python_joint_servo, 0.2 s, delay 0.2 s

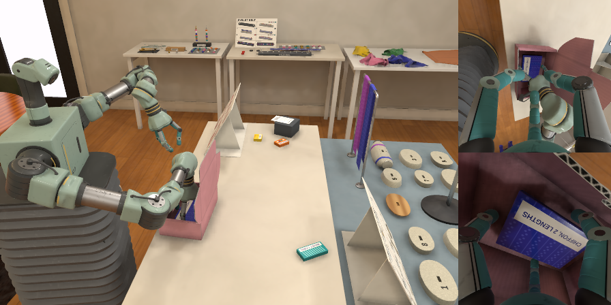R joints 68 6 -81 86 -151 116 145, 474 40 21, 0 -1 -100, 28 96 -1, 128, tips 0 -72 147, 63 36 147, -63 36 147. L joints 106 50 -87 137 -126 104 76, 420 181 260, 36 -10 -93, 88 38 30, 39, tips 0 28 146, 24 -14 147, -24 -14 147. Torso joints 342. Base. Camera 568 -1130 942, 5 87 -48, 100 -7 -2
right.servo_j([1.182, 0.104, -1.420, 1.494, -2.640, 2.018, 2.529])
right.gripper.move(0.128)
right.move_thumb(0.000, -0.072, 0.147)
right.move_index(0.063, 0.036, 0.147)
right.move_middle(-0.063, 0.036, 0.147)
left.servo_j([1.849, 0.876, -1.521, 2.383, -2.191, 1.814, 1.326])
left.gripper.move(0.039)
left.move_thumb(0.000, 0.028, 0.146)
left.move_index(0.024, -0.014, 0.147)
left.move_middle(-0.024, -0.014, 0.147)
torso.move(0.342)
base.move(0.000, 0.000, 0.000)

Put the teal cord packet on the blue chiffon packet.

right.servo_j([1.284, 0.110, -1.396, 1.550, -2.586, 2.108, 2.528])
right.gripper.move(0.126)
right.move_thumb(0.000, -0.069, 0.147)
right.move_index(0.062, 0.036, 0.147)
right.move_middle(-0.061, 0.035, 0.147)
left.move_index(0.024, -0.013, 0.146)
